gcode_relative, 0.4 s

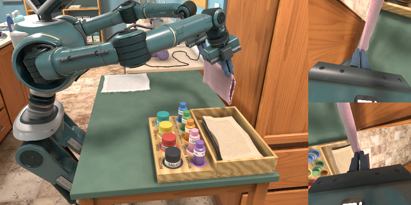R 660 -216 215, 41 8 -91, 91 4 41, 5. L 649 -7 214, 42 -7 -90, -91 -8 -42, 5. Base. Camera 275 -1002 522, 13 88 -45, 99 -15 -2

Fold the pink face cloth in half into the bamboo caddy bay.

T2 G91 G1 X0.0 Y0.0 Z0.0 A0.0 B0.0 C0.0 S4.8
M100 (base) -9.5 -65.7 -2.8
